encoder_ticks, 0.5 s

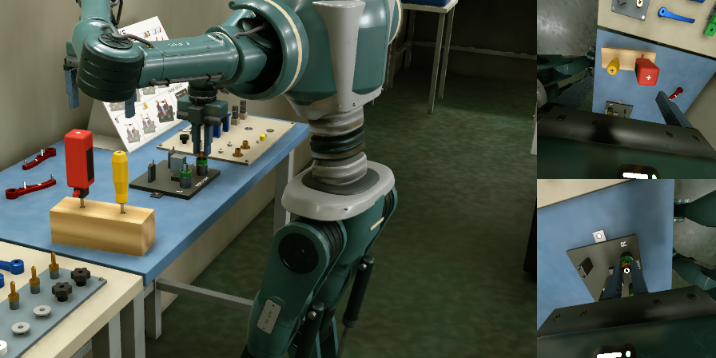R joints 88 21 -113 112 -100 69 -7, 350 -42 67, 0 0 -100, -98 -18 0, 17. L joints 122 84 -106 130 -77 100 -32, 311 330 274, 0 0 -100, 98 18 0, 110. Torso joints 485. Base. Camera -678 1374 734, 47 -79 -39, -85 -53 4
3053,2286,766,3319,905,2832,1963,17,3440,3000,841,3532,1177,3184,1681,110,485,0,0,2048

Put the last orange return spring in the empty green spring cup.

3039,2282,757,3309,890,2823,1964,0,3440,3000,841,3532,1177,3184,1681,110,485,0,0,2048
